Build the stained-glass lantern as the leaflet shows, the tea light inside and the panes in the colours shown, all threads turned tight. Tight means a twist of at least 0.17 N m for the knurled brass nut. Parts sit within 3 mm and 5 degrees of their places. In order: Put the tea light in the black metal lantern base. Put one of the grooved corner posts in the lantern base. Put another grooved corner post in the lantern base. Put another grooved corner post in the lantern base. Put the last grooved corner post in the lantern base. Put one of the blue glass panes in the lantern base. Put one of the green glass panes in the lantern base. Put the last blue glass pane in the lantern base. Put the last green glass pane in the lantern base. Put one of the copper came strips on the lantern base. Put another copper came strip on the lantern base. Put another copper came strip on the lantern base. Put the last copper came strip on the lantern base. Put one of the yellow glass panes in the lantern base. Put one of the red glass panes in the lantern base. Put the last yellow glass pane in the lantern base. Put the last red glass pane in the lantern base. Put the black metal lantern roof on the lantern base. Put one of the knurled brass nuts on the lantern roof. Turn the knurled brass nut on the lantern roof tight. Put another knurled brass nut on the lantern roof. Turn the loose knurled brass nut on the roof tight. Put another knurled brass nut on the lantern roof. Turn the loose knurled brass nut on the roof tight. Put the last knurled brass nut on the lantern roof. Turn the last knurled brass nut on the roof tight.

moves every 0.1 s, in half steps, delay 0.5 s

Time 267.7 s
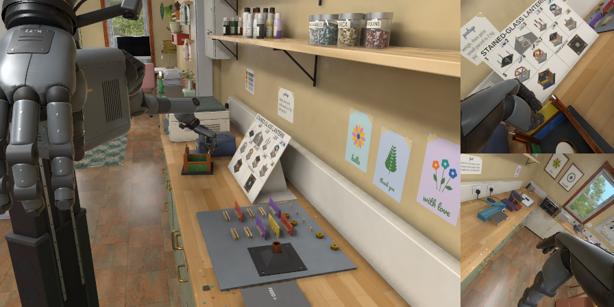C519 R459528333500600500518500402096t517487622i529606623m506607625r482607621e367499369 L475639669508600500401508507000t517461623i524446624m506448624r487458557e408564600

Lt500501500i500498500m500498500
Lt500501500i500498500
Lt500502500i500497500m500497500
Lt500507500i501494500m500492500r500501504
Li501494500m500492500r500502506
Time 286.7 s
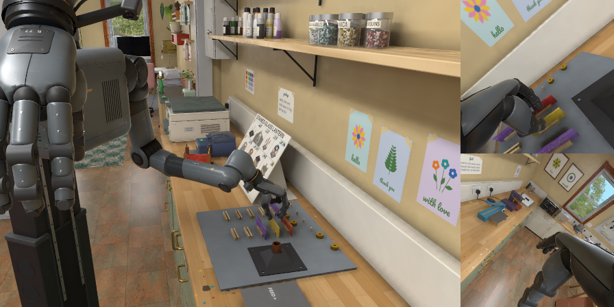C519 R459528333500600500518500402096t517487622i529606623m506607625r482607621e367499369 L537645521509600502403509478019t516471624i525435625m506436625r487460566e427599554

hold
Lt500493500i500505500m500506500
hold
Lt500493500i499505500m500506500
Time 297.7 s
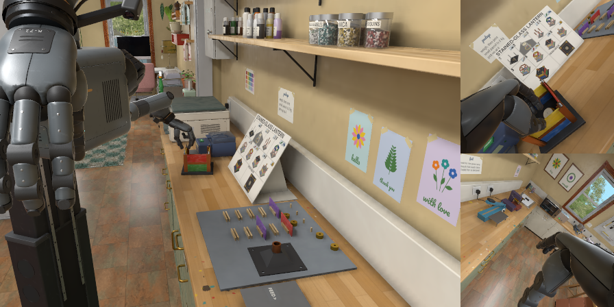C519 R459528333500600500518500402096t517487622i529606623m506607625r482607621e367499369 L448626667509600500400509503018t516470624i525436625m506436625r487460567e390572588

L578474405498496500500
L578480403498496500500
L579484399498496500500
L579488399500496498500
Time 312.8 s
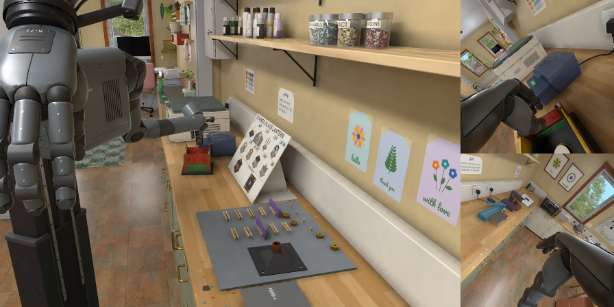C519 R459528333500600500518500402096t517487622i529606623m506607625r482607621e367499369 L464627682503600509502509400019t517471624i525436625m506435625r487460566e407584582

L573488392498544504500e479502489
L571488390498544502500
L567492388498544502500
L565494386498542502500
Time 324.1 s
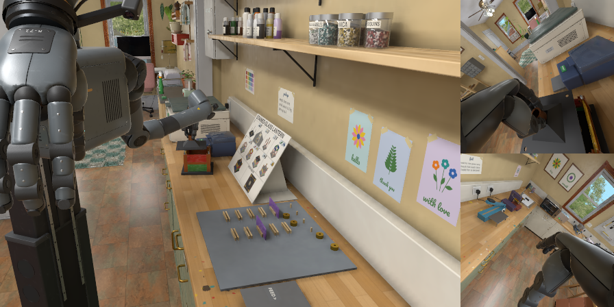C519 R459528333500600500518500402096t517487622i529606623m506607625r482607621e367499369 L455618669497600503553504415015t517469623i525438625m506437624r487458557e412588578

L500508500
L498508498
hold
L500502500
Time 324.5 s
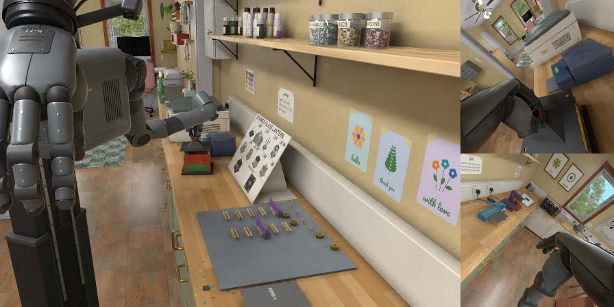C519 R459528333500600500518500402096t517487622i529606623m506607625r482607621e367499369 L461621671497600503549504413015t517469623i525438625m506437624r487458557e415588580

hold
hold
L500502500
L500506500
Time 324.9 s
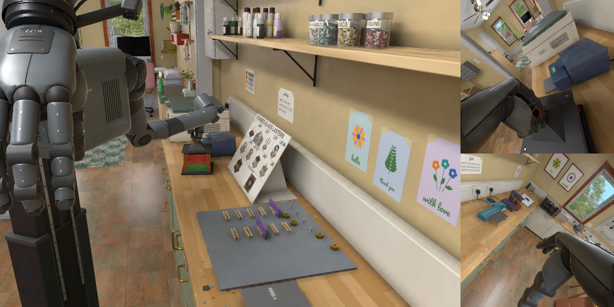C519 R459528333500600500518500402096t517487622i529606623m506607625r482607621e367499369 L461623671498600503549504413015t517469623i525438625m506437624r487458557e415588580

L500506500
L500506500
hold
hold
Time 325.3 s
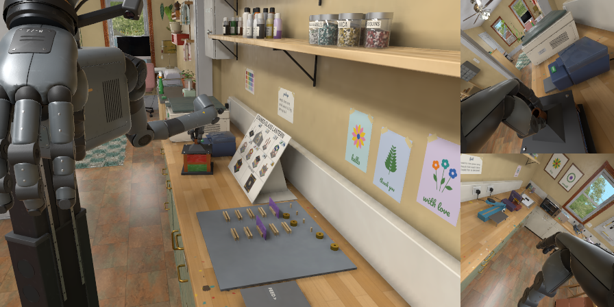C519 R459528333500600500518500402096t517487622i529606623m506607625r482607621e367499369 L461623671498600503549504413015t517469623i525438625m506437624r487458557e416588579

hold
L500502500t505473490i499515495m500513494r500499500
Lt501492498i500505499m500504499r500499500
Lt500501500i500499500m500499500r500501500
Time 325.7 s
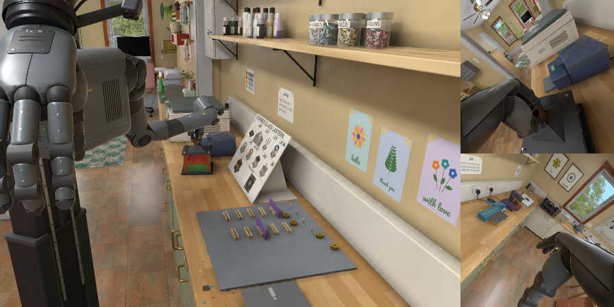C519 R459528333500600500518500402096t517487622i529606623m506607625r482607621e367499369 L461625671498600503549504413015t517469623i525438625m506437624r487458557e416588579

Lt500501500i500499500m500499500r500501500
L500502500t500501500i500499500m500498500
Lt500502500i500498500m500498500
Lt500506500i501494500m500494500r500500502
Lt500512500i501488499m500487500r500501505
Lt500509500m500489500r500502506
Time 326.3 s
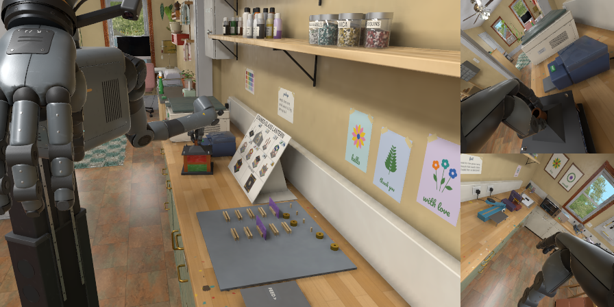C519 R459528333500600500518500402096t517487622i529606623m506607625r482607621e367499369 L461625671498600504549504413019t517472623i525436625m506436624r487458557e416588579

Li501494500m500495500r500501506
Lr500500505
hold
Li500501500r500500502
hold
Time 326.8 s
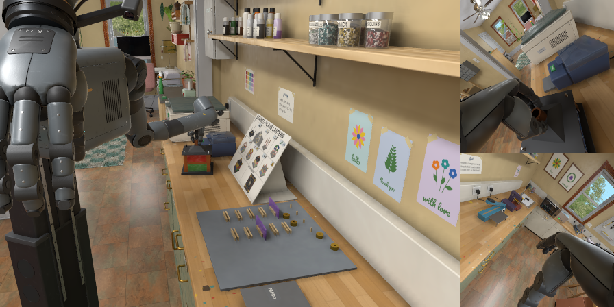C519 R459528333500600500518500402096t517487622i529606623m506607625r482607621e367499369 L461625671498600503549504413040t517481624i526425625m506424625r487459561e416588579

hold
L500488498500502500500
L502476494500504500500t500497500i500503500m500503500
L511468481500514500500t501496500m500502500
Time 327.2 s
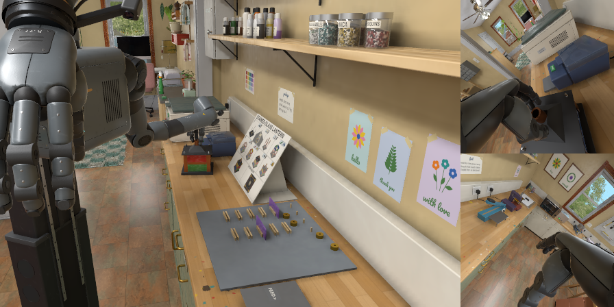C519 R459528333500600500518500402096t517487622i529606623m506607625r482607621e367499369 L461625671498600503549504413043t516483623i526424625m506424625r487460566e416588579

L524468463500526500500t501487498i499507499m500506499r500500498
L538472442498540502500t500498500i500502500m500501500r500500501e463506482
L551478425498552502500t500502500i500499500r500500501e457506479
L560482410498560502500r500500501e458508473
L569484398498564502500e462506474
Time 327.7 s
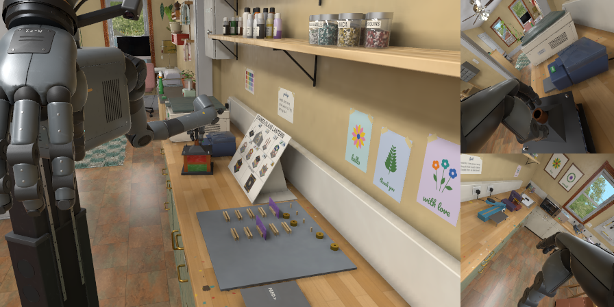C519 R459528333500600500518500402096t517487622i529606623m506607625r482607621e367499369 L462622670498600504546504412040t516482624i526426625m506425625r487460566e414588579

L573488394496564502500e467502480
L573492394496564502500
L571494394496562500500
L573496392496562500500
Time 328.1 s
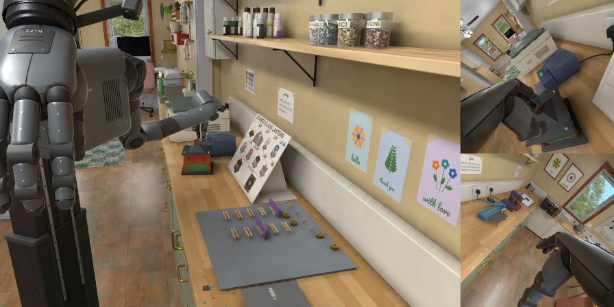C519 R459528333500600500518500402096t517487622i529606623m506607625r482607621e367499369 L471616657498600504516504401034t517478623i526428625m506427624r487460567e406590574

L571502394496560502500
L573504394498558502500e501496510
L573508394498558500500e507496514
L573510394496558500500e517496515
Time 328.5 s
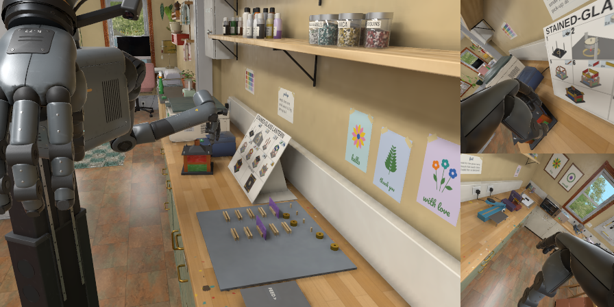C519 R459528333500600500518500402096t517487622i529606623m506607625r482607621e367499369 L488613631499600503464503407036t517480623i526427625m506427625r487460567e400590571

L573514394496558500500e527498516
L573518394498558500500
L573524396498558500500
L571526398496558500500
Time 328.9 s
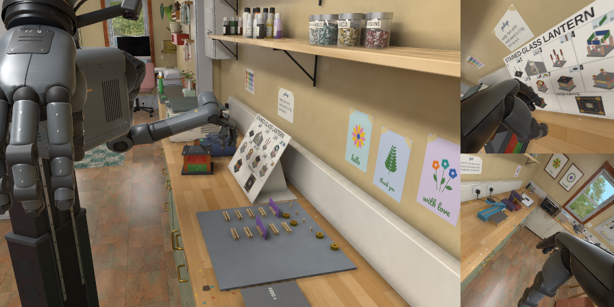C519 R459528333500600500518500402096t517487622i529606623m506607625r482607621e367499369 L501613611499600503432501427036t517480623i526427625m506427625r487460567e401590572

L571530398496558500500
L571534398498558500500
L570540400498558500500
L568544402498558498500
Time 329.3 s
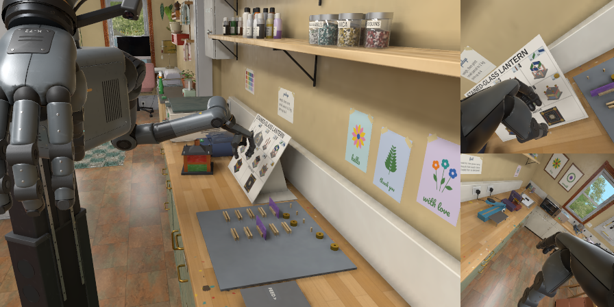C519 R459528333500600500518500402096t517487622i529606623m506607625r482607621e367499369 L516616589499600502408500462036t517480623i526427625m506427625r487460567e408589575

L568550404496558498500
L566554408496558500500
L561556416498556500500
L555558425498552498500
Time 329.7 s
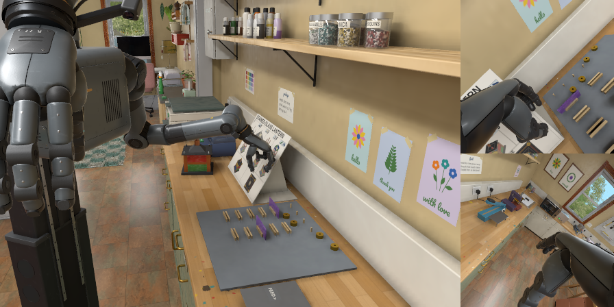C519 R459528333500600500518500402096t517487622i529606623m506607625r482607621e367499369 L531623567499600502400499504036t517480623i526427625m506427625r487460567e422589578

L546552441498544498500
L535542454498534498500
L524528469498524498500
L513516483498514498500
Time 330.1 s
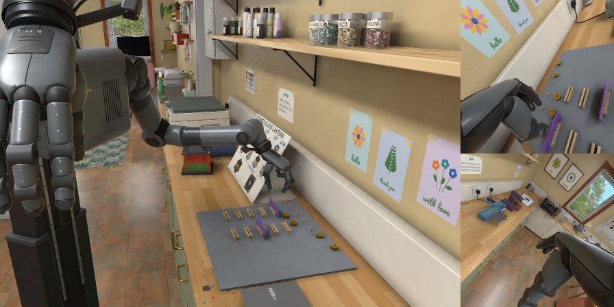C519 R459528333500600500518500402096t517487622i529606623m506607625r482607621e367499369 L545634546499600500411499545036t517480623i526427625m506427625r487460567e440587577

L506506494500506500500
hold
L500500500
hold
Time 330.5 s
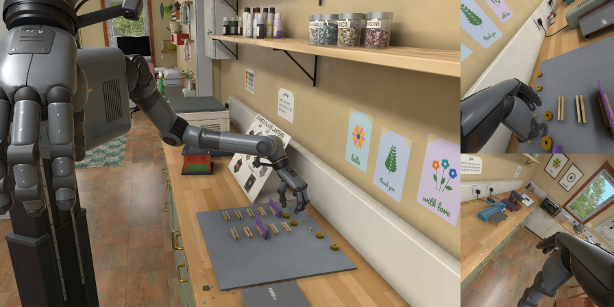C519 R459528333500600500518500402096t517487622i529606623m506607625r482607621e367499369 L554644533500600500429500570036t517480623i526427625m506427625r487460567e453585572

hold
hold
hold
L498514500
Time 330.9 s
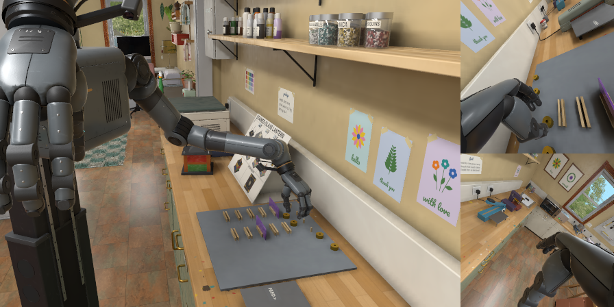C519 R459528333500600500518500402096t517487622i529606623m506607625r482607621e367499369 L555646532500600500432500573036t517480623i526427625m506427625r487460567e454585571

L498530500
L498538502
L500538500
L500530500
L500520500
hold
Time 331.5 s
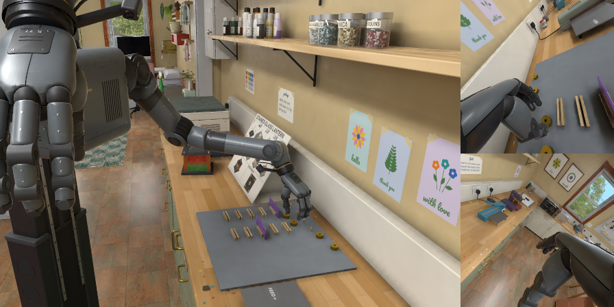C519 R459528333500600500518500402096t517487622i529606623m506607625r482607621e367499369 L554649532500600500432500573036t517480623i526427625m506427625r487460567e455585570

hold
hold
hold
Lt500495500i500505500m500505500
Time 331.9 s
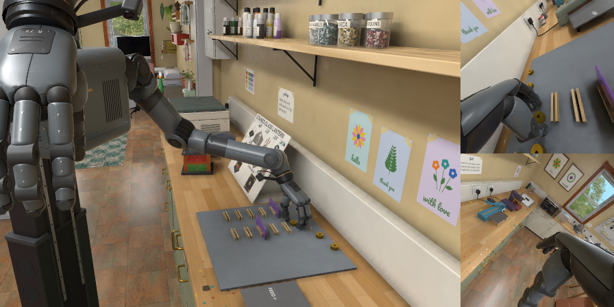C519 R459528333500600500518500402096t517487622i529606623m506607625r482607621e367499369 L555655532500600500432500573036t517480623i526427625m506427624r487460567e455586568

hold
Lm500505500
Lt500497500i499506499m500505500
Lt500497500i499506499m500505500
Lm500505500
Lt500497500i500504500m500505500
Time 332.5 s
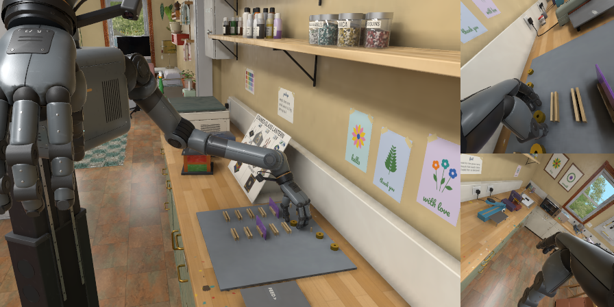C519 R459528333500600500518500402096t517487622i529606623m506607625r482607621e367499369 L555655532500600500432501573033t517478623i526428625m506429625r487460567e455586568

Lt500497500i500503500m500505500
Li500503501m500500499
Lt500501500i500504500m500499499
Li500505500
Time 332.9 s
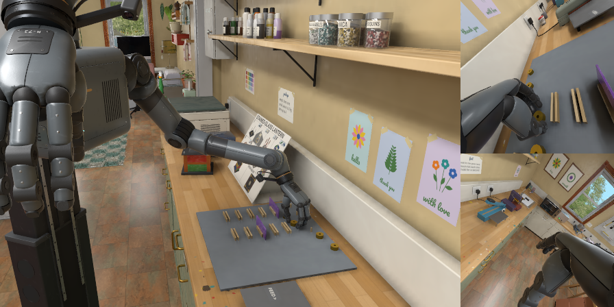C519 R459528333500600500518500402096t517487622i529606623m506607625r482607621e367499369 L555655532500600500432500573023t517474623i525434624m506436625r487460567e455586568

Li499506500
hold
Li499508499
Li499509499
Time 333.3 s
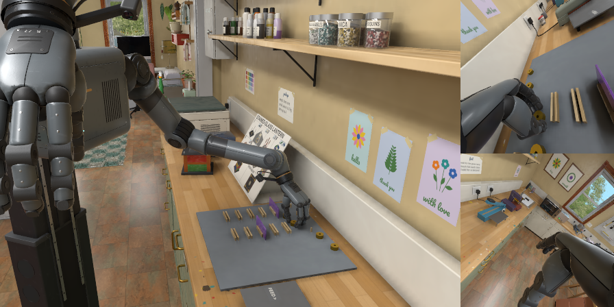C519 R459528333500600500518500402096t517487622i529606623m506607625r482607621e367499369 L555655532500600500432500573020t517473624i525437625m506437625r487460567e455586568

Lt500495499i500506498m500501500
Lt501486497i499509496m500505498r500500498
Lt502477494i499512495m500509497r500500497
L498506504t503477493i499514494m500509496r500500497
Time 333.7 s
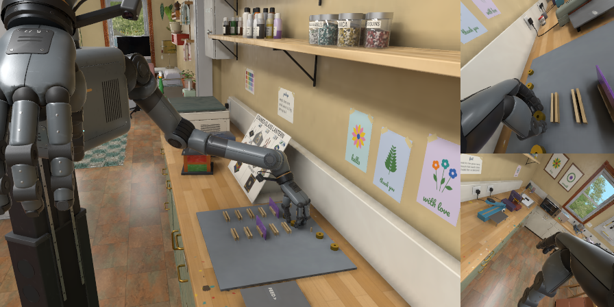C519 R459528333500600500518500402096t517487622i529606623m506607625r482607621e367499369 L555655531500600499432501573020t517475624i525440626m506437624r487460567e455586568

Lt503478493i499515494m500510496r500500497
Lt503478493i499516494r500500497
Lr500500497
Lm500510496r500500497
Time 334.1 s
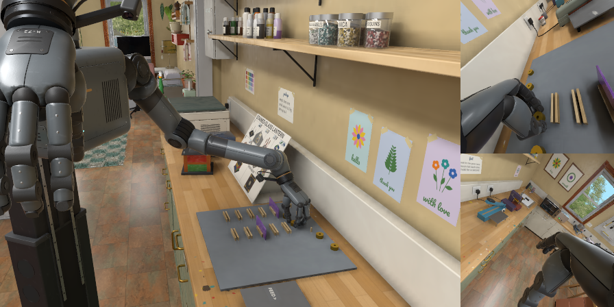C519 R459528333500600500518500402096t517487622i529606623m506607625r482607621e367499369 L555655531500600499432501573016t516472623i524442625m506438624r487460566e455586568

L498498504
L498486504r500499497
L496464504t503480494i499513495m500508497
L490440507500498500500t503484495i499511496m500506497r500499498
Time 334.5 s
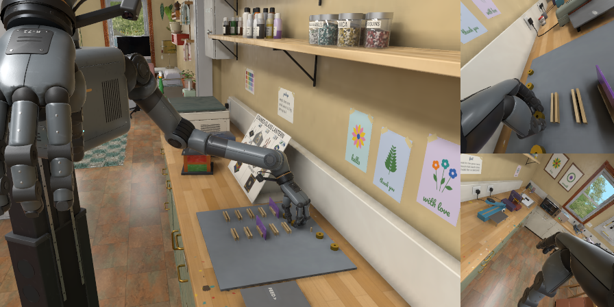C519 R459528333500600500518500402096t517487622i529606623m506607625r482607621e367499369 L555655531500600499432501573014t516471623i524442625m506438624r487460561e455586568

L469430522500492500500r500499499
R496500500 L441434540500486500500t503483495m500507497r500499499
L420440561500484500500t503480494i499513495m500508497r500499499
L411444575500482500500t503478493i499514495m500509497e396490554
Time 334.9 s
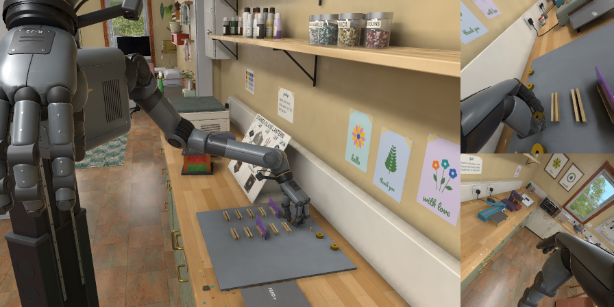C519 R459528333500600500518500402096t517487622i529606623m506607625r482607621e367499369 L554652532500600500432500573014t516471623i524443625m506439624r487459558e454586570

L410450585500480502500t503477492m500510496e393486545
L412456589500480502500
R502500498 L414460595500480502500i499514494
L416464599500480502500
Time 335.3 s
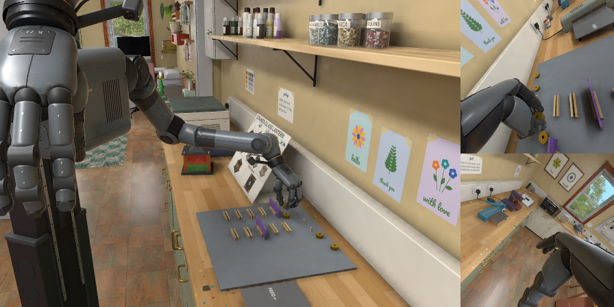C519 R459528333500600500518500402096t517487622i529606623m506607625r482607621e367498369 L543637540501600500425501567014t517472623i524443625m506439624r486458557e440584581

L417470603500480502500
L419476607500480500500
L423482609500480500500
L427486614500480502500
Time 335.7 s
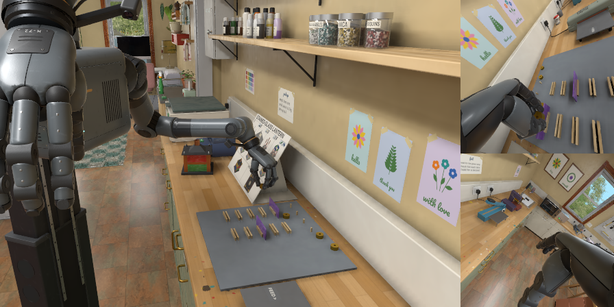C519 R459528333500600500518500402096t517487622i529606623m506607625r482607621e367499369 L525627560501600500416501555014t516471623i524443625m506439624r486457556e418580589

L431490616500480502500
L433494616500480502500
L436498618500480500500t503484495i499511496m500507497
L440502620500480500500i499510496
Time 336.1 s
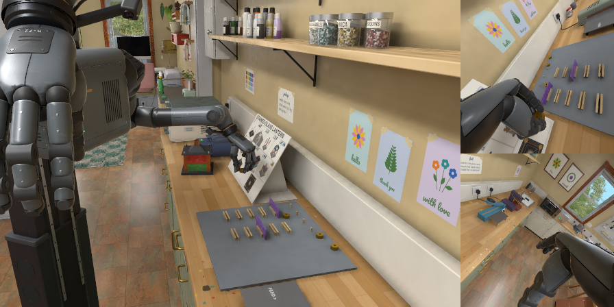C519 R459528333500600500518500402096t517487622i529606623m506607625r482607621e367499369 L506622585501600500408501540014t516471623i524443625m506439624r486457556e397572591

L444504623500480500500
L448508625500480500500m500506497
L454512625502480500500t502482495i499511496m500507497
L460516626502478502500t502480494i499512496m500508497
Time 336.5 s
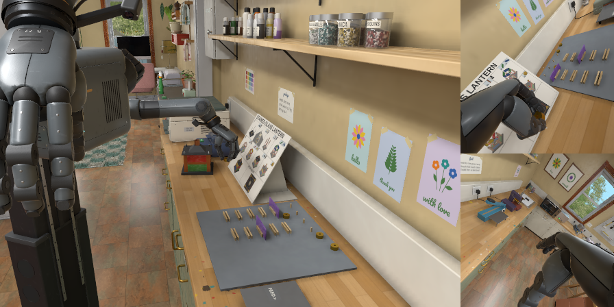C519 R459528333500600500518500402096t517487622i529606623m506607625r482607621e367499369 L493621607501600500404501528014t516472623i524443625m506439624r486457556e386567590

L469518616502478502500t503478493i499513495m500509496
L475518603502482500500t503477493i499514495m500510496
L483516579502486500500
L491512552502490500500
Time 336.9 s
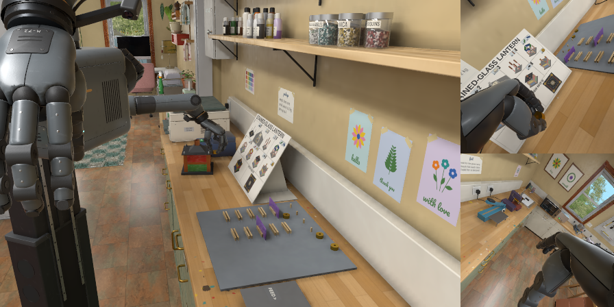C519 R459528333500600500518500402096t517487622i529606623m506607625r482607621e367499369 L482622634501600500401501513014t517472623i524443625m506439624r486457556e385564591

L496504528502494500500
Lt503480494i499512495m500509496
Lt502484495i499510496m500507497
hold
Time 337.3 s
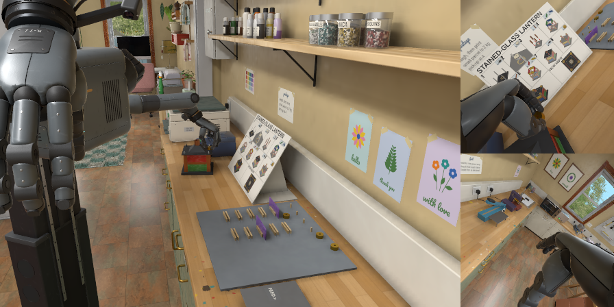C519 R459528333500600500518500402096t517487622i529606623m506607625r482607621e367499369 L476627657500600499400500499014t517471623i524443625m506439624r486457556e392565595

hold
hold
hold
L500500500
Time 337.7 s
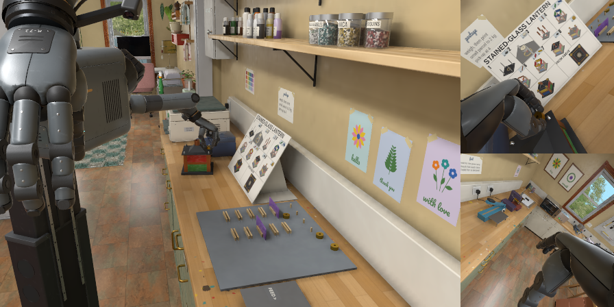C519 R459528333500600500518500402096t517487622i529606623m506607625r482607621e367499369 L476627659501600500400501497014t517472623i524443625m506439624r486457556e394565596

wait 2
L499502490
L499504480502500498500
L499510482
L499512490
L500512498
